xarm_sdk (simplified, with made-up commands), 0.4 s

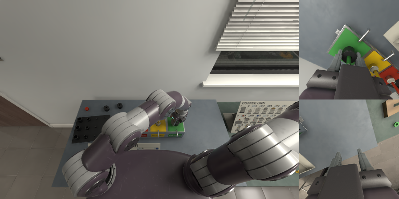R 179 -439 983, 1 -1 -100, -28 -96 0, 52. L 394 -180 927, 0 2 -100, -46 89 2, 42. Base. Head 0 55. Camera 15 -1 1734, 57 0 -82, 0 -100 0
right.set_servo_cartesian([178.8, -438.6, 983.5, 179.8, -0.4, -16.1])
right.set_gripper_position(471)
left.set_servo_cartesian([394.3, -179.6, 927.2, 179.1, 0.5, -152.5])
left.set_gripper_position(381)
base.move(0.0, 0.0, 0.0)
head.move(0.1, 54.9)

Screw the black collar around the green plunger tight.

right.set_servo_cartesian([178.3, -439.1, 983.4, 179.8, -0.4, -16.1])
left.set_servo_cartesian([392.9, -182.3, 925.9, 179.6, -0.3, -200.5])
left.set_gripper_position(345)
head.move(0.2, 55.0)
